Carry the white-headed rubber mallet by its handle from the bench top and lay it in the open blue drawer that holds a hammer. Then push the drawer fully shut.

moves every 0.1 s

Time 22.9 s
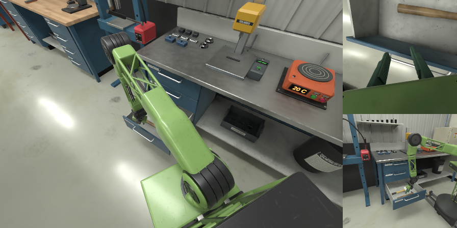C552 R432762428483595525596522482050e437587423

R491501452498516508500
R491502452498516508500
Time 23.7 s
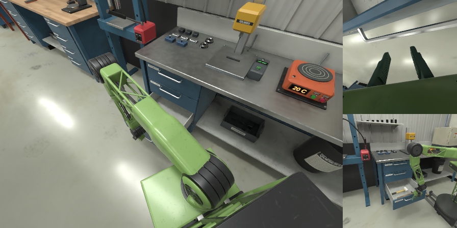C552 R429778402478594526577533446050e417607412

R504524504
R502515503
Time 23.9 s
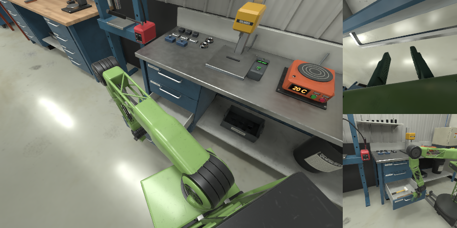C552 R429783402478594525577533446050e418613414

R501506501
hold
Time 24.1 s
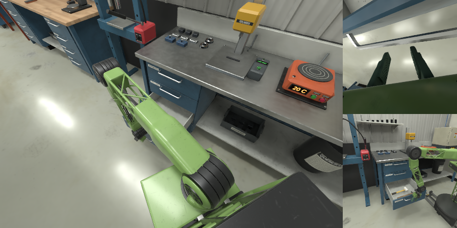C552 R429784403478594526578533446050e418615415

hold
R502500503501499500500
R505500507
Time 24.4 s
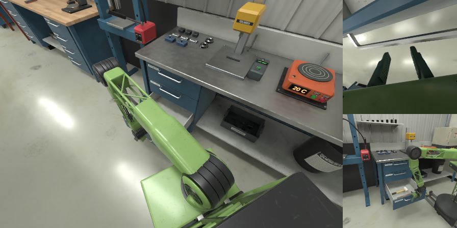C552 R430784403478594526578533447050e419615415

R508500511500499500500
R509500514
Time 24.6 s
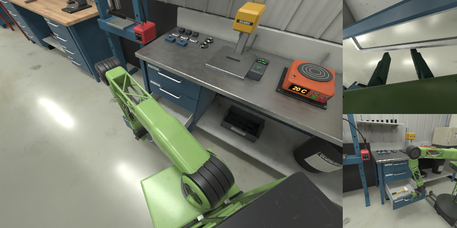C552 R431784405478594526578533447050e422615417

R513500518500500499500
R516500523
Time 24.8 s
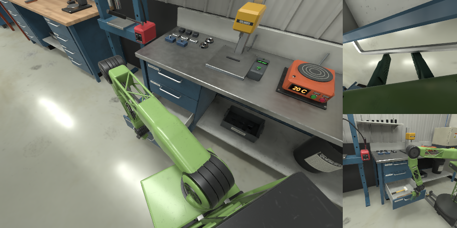C552 R434784409478594526578533447050e425614420

R522500531501499498500
R527500538502499497500
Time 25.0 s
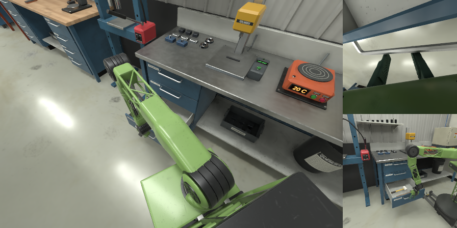C552 R437784413479594526578532447050e432614425

R530500542503500495500
R532500544503500494500
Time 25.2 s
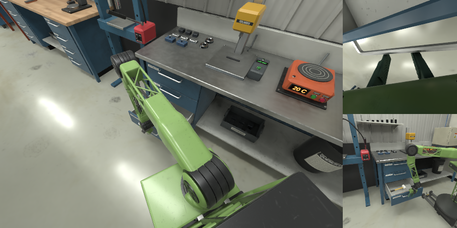C552 R444784423482594528579531448050e440613430

R532500544503500493500
R533500545503500493500
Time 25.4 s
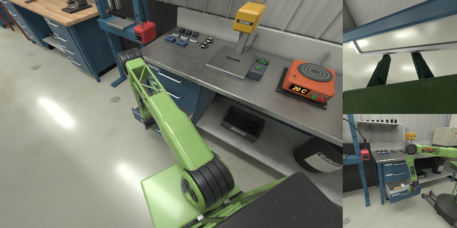C552 R451784433487594530581528448050e448611435

R532500544503500493500
R532499544503500494500
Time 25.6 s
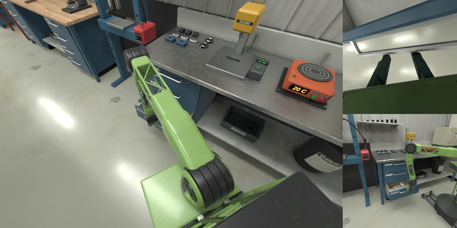C552 R457784440491594532582526448050e455611439

R532499544503501494500
R533500545504501494500
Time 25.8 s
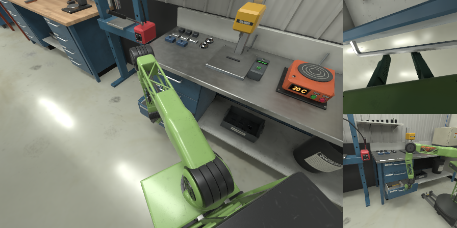C552 R465784452496594534583522448050e462610442

R532500544504501494500
R532500544503501494500
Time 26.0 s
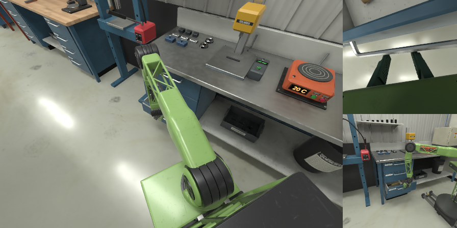C552 R472785461500593537583520449050e469610445

R531499543503501495500
R530499541503501496500
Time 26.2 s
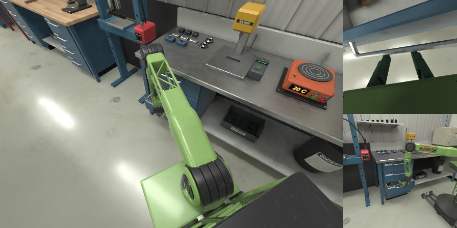C552 R479785470504592538584518448050e476611448

R526499537502501497500
R523499533
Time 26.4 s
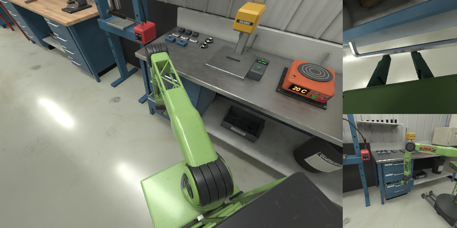C552 R485785479507592539584516448050e482611450

R519499527501500499500
R515499521
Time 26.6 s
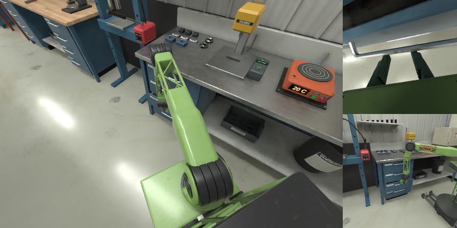C552 R488785483507592539584516448050e487611451

R510499514
R507499510
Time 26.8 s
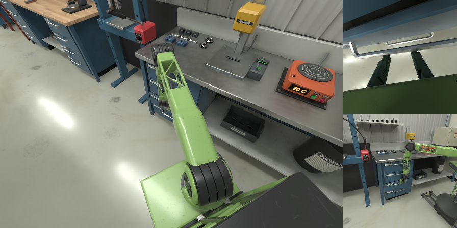C552 R492785488507591540584516448050e490612452

hold
hold
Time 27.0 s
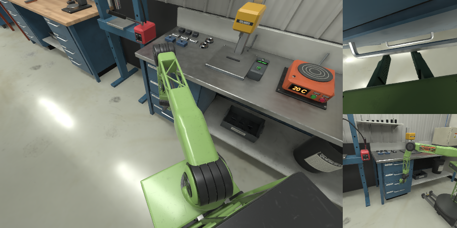C552 R493785489507591540584516448050e491612452

hold
R500499500
R501499501
R502499503
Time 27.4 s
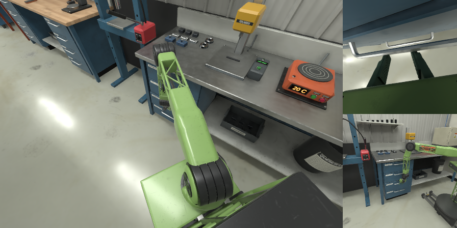C552 R493785489507591540584516448050e491612452

R502499504
R502499504
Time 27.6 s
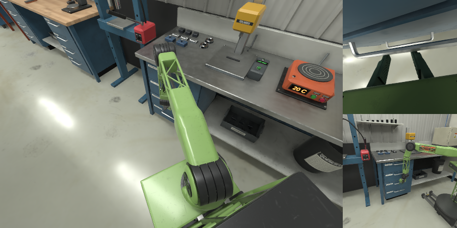C552 R493785490507591540584516448050e492612452

R502499503
R502500503
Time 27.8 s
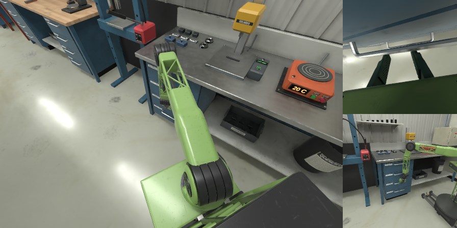C552 R494784491507591540584516448050e492612453

R502500503
R503500504
R504500506
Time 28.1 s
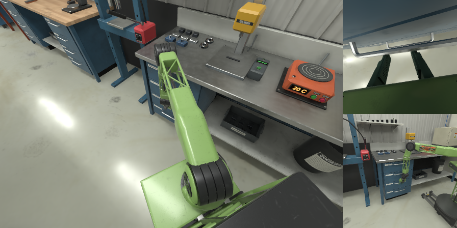C552 R494784491507591540584516448050e493612453

R504500507
R500500500500500500500 B500500500
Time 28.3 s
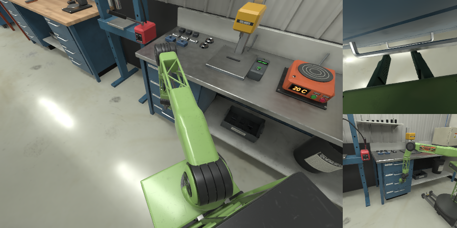C552 R494784492507592539584516448050e493612453

hold
hold
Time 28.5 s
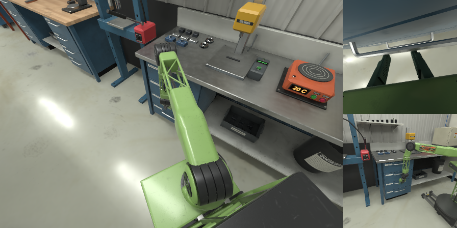C552 R494784491507592539584516448050e493611453

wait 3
R498500498501500500509
R495500493501500500518
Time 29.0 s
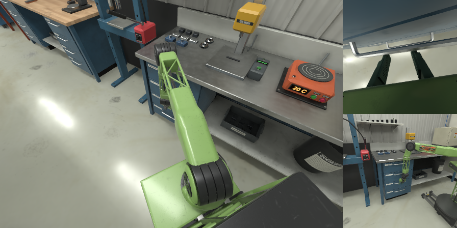C552 R494784491507591540584516448052e493612453

R490499485
R485498479500500500515
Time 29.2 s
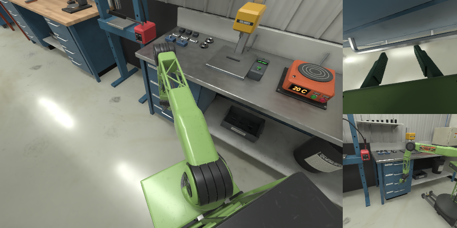C552 R492784488507591540584516448068e490611452

R480494473
R477489468500500500510
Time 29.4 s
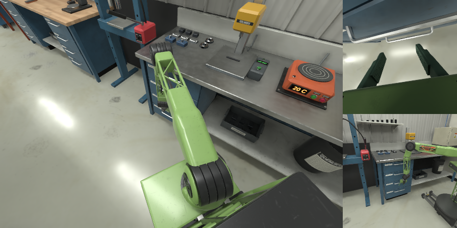C552 R488783482507591540584516448077e485610450

R476484467
R477482468499500500511
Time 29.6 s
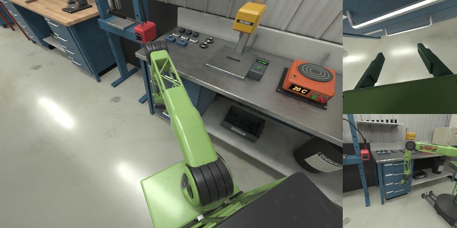C552 R483779475507591541584517448086e479606448

R481482473
R486484480500500499511
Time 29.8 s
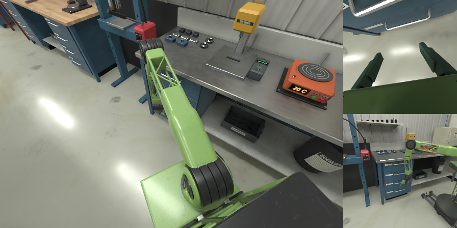C552 R478775469507591540584516448095e473602445

R491489487
R495494492
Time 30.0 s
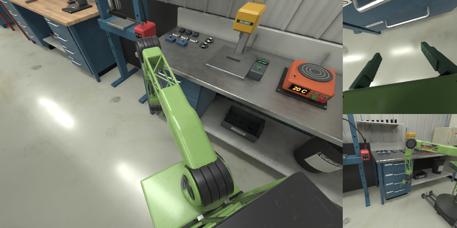C552 R476773466508591541584516448104e470600444

R498496497
hold
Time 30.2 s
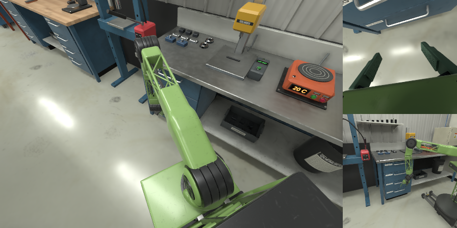C552 R475772465508591540584516448104e469599443

R500500500
hold
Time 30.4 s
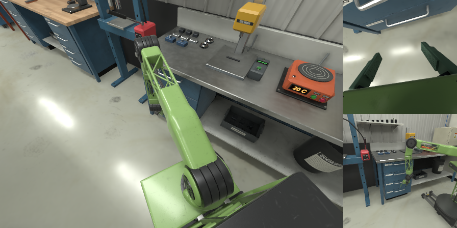C552 R475772465508591540584516448104e469599443

hold
hold
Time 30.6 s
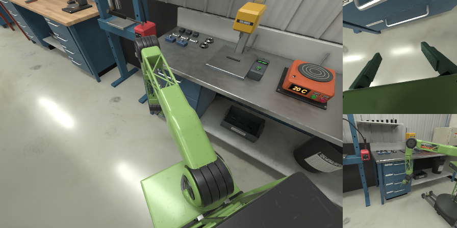C552 R475772465508591540584516448104e469599443

hold
hold
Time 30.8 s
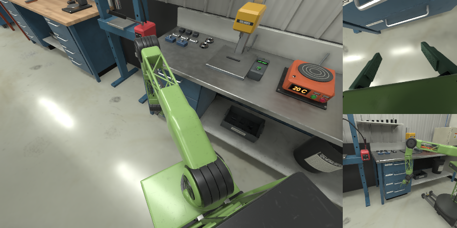C552 R475772465508591540584516448104e469599443

hold
hold
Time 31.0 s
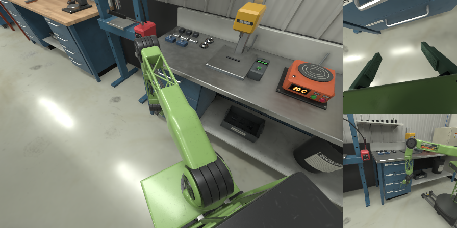C552 R475772465508591540584516448104e469599443

done
